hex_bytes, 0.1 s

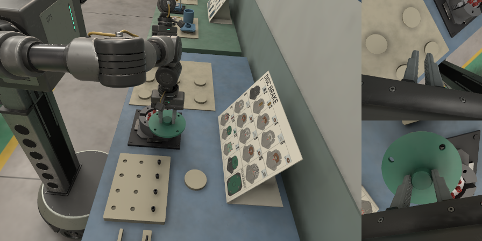R -9 647 663, 0 100 0, -100 0 4, 36. L -41 583 1025, -2 90 -44, -74 -31 -60, 12. Base. Camera 769, 4 70 71, 100 -6 0

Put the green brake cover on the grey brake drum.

726899808800800800DC0800800800800800800E37800800800
